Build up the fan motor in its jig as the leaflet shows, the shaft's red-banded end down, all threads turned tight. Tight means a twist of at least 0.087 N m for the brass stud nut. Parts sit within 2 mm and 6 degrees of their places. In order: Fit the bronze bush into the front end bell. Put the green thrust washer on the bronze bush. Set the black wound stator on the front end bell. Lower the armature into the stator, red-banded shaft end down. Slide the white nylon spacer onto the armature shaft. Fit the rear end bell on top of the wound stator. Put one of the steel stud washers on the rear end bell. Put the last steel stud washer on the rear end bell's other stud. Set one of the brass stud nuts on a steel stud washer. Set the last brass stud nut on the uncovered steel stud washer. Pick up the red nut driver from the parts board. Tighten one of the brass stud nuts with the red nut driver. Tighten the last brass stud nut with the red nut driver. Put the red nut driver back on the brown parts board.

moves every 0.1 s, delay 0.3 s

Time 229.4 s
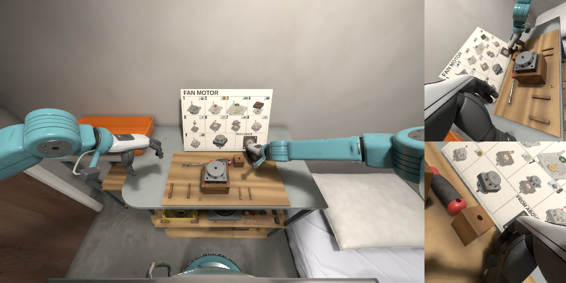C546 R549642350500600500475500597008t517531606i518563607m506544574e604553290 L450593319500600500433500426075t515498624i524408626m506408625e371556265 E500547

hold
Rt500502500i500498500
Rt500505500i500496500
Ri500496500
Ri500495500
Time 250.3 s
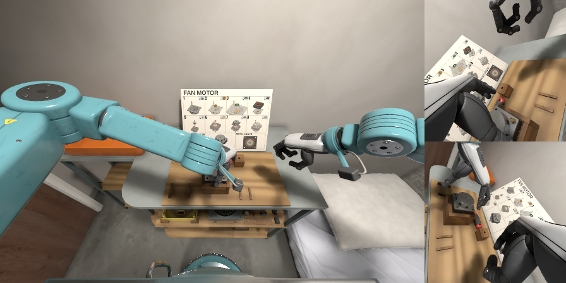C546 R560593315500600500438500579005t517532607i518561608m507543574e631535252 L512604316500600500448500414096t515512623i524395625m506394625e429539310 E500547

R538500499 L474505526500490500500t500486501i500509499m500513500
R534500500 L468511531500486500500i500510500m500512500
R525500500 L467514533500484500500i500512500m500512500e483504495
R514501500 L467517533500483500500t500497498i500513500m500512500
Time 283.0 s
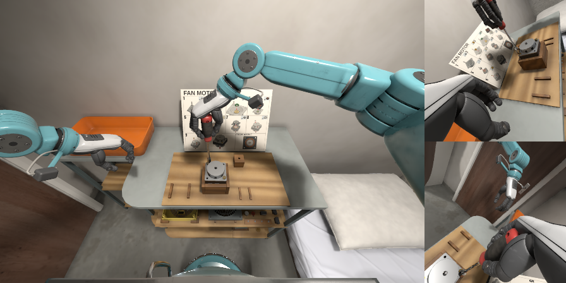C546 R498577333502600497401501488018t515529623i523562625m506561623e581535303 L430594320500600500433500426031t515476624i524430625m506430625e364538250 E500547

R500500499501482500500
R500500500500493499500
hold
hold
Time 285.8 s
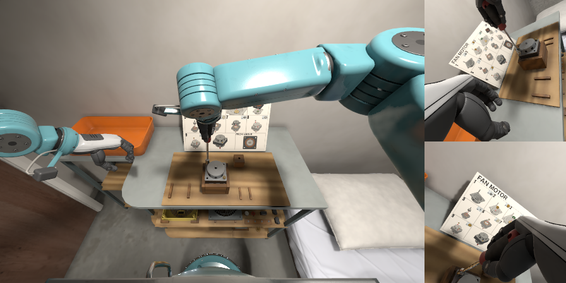C546 R499578333497600501539500592018t515528623i523562625m506561623e563522304 L430593320500600500433500426031t515476624i524430625m506430625e364538250 E500547

R500503498500554499500
R500502498501554499500
R500502499501553499500
R499502500501537500500
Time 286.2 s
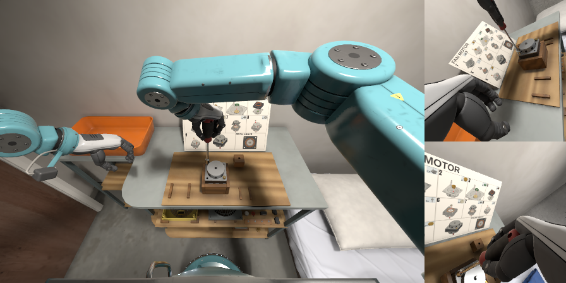C546 R499578333499600503593500537018t515529623i523562625m506561623e545524304 L430593319500600500433500426031t515476624i524430625m506430625e364538250 E500547

R499502500500516500500
R500502500500504500500
hold
R500500500
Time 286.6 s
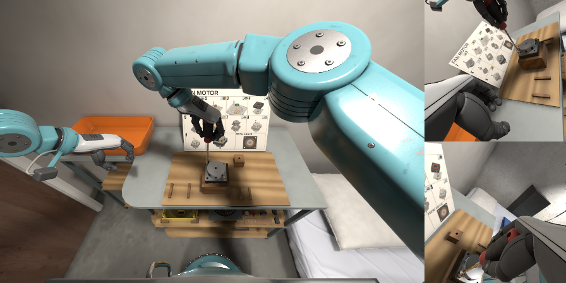C546 R499578332502600503595499470018t515529623i523562625m506561623e531520299 L430593319500600500433500426031t515476624i524430625m506430625e364538250 E500547

R499499499500500499500
R499497499501499498500e495493495
R500498499500481498500e506492500
R501499499499459499500e526496509
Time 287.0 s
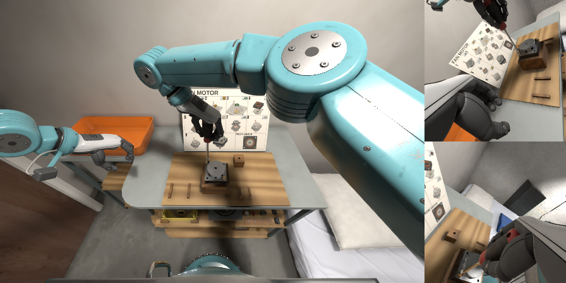C546 R499578332502600503594500467018t515529623i523562625m506561623e531520299 L430593319500600500433500426031t515476624i524430625m506430625e364538250 E500547

R502499500499447500500e537502515
R501499501500444501500e543503514
R500500501500443501500
R500499501500443500500e543487504
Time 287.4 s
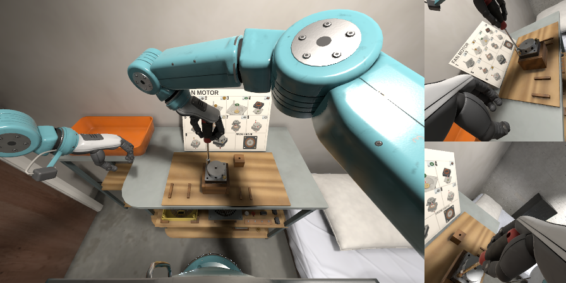C546 R499577332503600504600497494018t515528623i523562625m506561623e534518299 L430593319500600499433500426031t515476624i524430625m506430625e364538250 E500547

R501499501500443500500
R501500501499443500500
R501501501499443500500
R500500501499444500500
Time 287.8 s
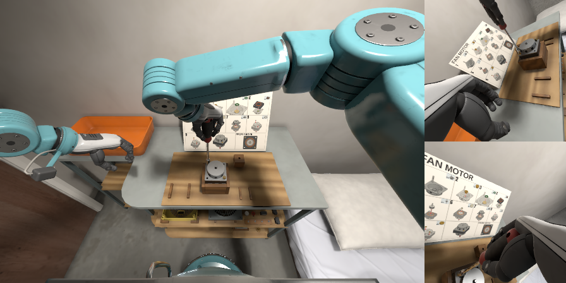C546 R499577332498600504572498570018t515528623i523562625m506561623e552517303 L430593319500600500433500426031t515476624i524430625m506430625e364538250 E500547

R500500501499444500500
R500500501499443500500e544513493
R500500501499447500500
R499500502499453500500
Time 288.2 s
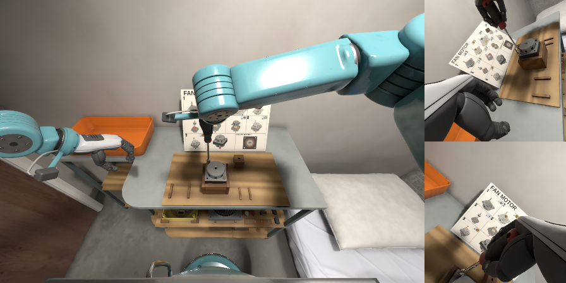C546 R499577333496600501497499600018t515528623i523562625m506561623e574518302 L430594320500600499433500426031t515476624i524430625m506430625e364538250 E500547

R498500502499456500500
R499500501499456501500
R499500501499456501500e495519505
R499500500500453500500
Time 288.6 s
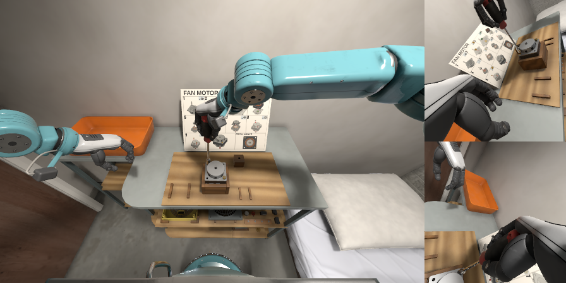C546 R499577333498600498428500570018t515528623i523562625m506561623e588523299 L430593320500600500433500426031t515476624i524430625m506430625e364538250 E500547

R498500500500449499500
R498500499500445500500
R498500499500443500500e446509511
R498500498500450500500
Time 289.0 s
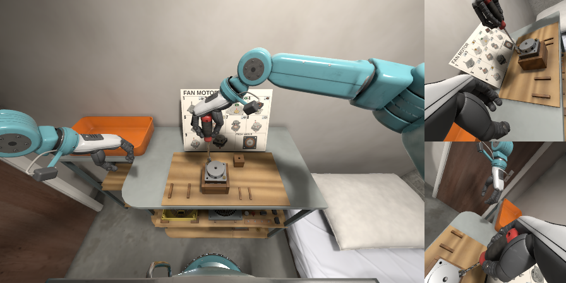C546 R498577333500600496401500513018t515528623i523562625m506561623e586532301 L430593319500600500433500426031t515476624i524430625m506430625e364538250 E500547

R499500498500464500500
R500500499500479499500
R500500500500491499500
R500499500
